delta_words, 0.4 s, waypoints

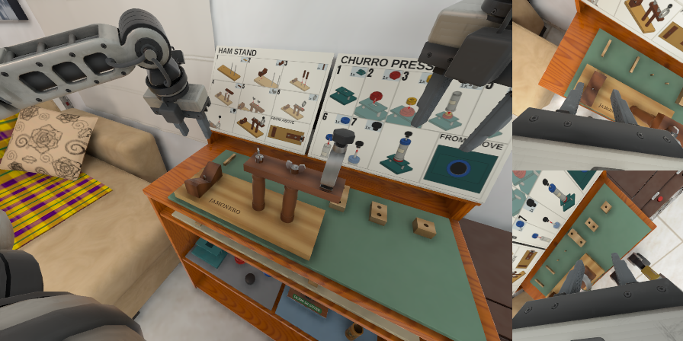R 242 108 223, 19 96 21, 46 11 -88, 50. L -148 215 423, 8 91 40, 98 1 -21, 50. Base. Camera 425, 0 62 78, 100 0 0

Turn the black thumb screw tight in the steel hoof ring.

R right 51 down 7 near 21 tipaway 1 ccw 18 tipright 9 L right 0 tipaway 0 B500500500
